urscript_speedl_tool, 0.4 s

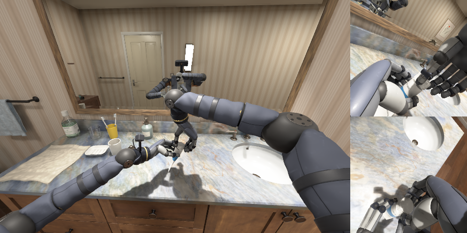R 27 333 426, -35 94 -1, 93 35 13, 28, tips 12 25 124, 22 69 125, 4 67 125, -12 64 122, -28 66 109. L 11 371 429, 94 34 -6, -9 7 -99, 27, tips 16 -25 124, 22 -66 125, 4 -67 125, -13 -68 122, -28 -65 110. Camera 1432, 0 41 91, 100 0 0

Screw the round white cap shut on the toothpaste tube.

speedl(in_tool([0.000, 0.000, 0.000, 0.00, 0.00, 0.00]), a=5) # right
rq_move(157) # right
set_thumb([-0.011, -0.029, 0.003]) # right
set_index([0.002, 0.023, 0.002]) # right
set_middle([0.000, 0.016, 0.002]) # right
set_ring([0.000, 0.013, 0.000]) # right
set_little([0.000, 0.013, 0.000]) # right
speedl(in_tool([0.000, 0.000, 0.000, 0.00, 0.00, 0.00]), a=5) # left
rq_move(222) # left
set_thumb([-0.003, 0.000, 0.000]) # left
set_index([0.000, 0.000, 0.000]) # left
set_middle([0.000, 0.000, 0.000]) # left
set_ring([0.000, 0.000, 0.000]) # left
set_little([0.000, 0.000, 0.000]) # left
